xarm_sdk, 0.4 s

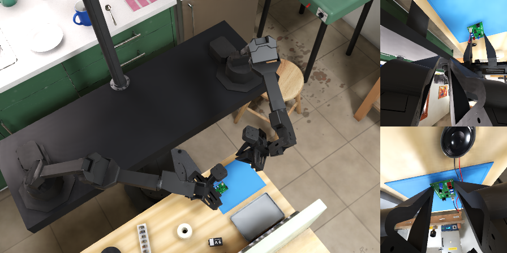R 462 48 18, 2 48 -87, -100 -4 -5, 34. L 428 169 122, -46 -58 -67, 71 -69 11, 15. Camera 821 -232 1362, -42 23 -88, 55 83 -4
right.set_servo_cartesian([461.6, 47.7, 18.0, -176.7, 28.9, -85.9])
right.set_gripper_position(436)
left.set_servo_cartesian([427.8, 169.1, 122.2, 170.3, 47.0, 38.8])
left.set_gripper_position(191)

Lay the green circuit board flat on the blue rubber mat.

right.set_servo_cartesian([462.5, 47.4, 18.1, -177.1, 28.8, -86.4])
right.set_gripper_position(629)
left.set_servo_cartesian([427.8, 169.0, 122.2, 170.3, 47.0, 38.7])
left.set_gripper_position(187)
